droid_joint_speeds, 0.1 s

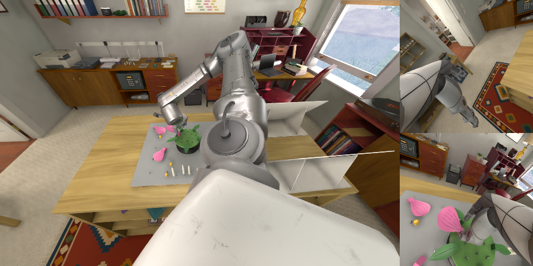R joints 71 94 -100 115 -132 73 -39, 459 -548 143, 18 0 -98, 9 -100 2, 18, tips 15 27 134, 16 75 135, 7 47 75, -11 43 69. L joints 79 65 -45 129 74 -99 76, 587 191 483, 0 0 -100, -100 0 0, 104, tips 9 10 133, 25 -112 135, 6 -113 135, -11 -113 131. Torso joints 834. Base. Head -65 45. Camera 91 -75 695, 30 -64 -71, -90 -43 0

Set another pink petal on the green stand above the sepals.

[0.12, 0.00, 0.19, -0.23, 0.10, -0.05, -0.06, 0.82, 0.000, 0.000, 0.000, 0.000, 0.000, 0.000, 0.000, 0.002, 0.013, 0.000, 0.000, 0.000, 0.00, -0.02, -0.01, -0.02, -0.01, 0.00, -0.01, 0.00, 0.000, 0.000, 0.000, 0.000, 0.000, 0.000, 0.000, 0.000, 0.000, 0.000, 0.000, 0.000, -0.001, 0.000, 0.000, 0.00, 0.00, 0.00]
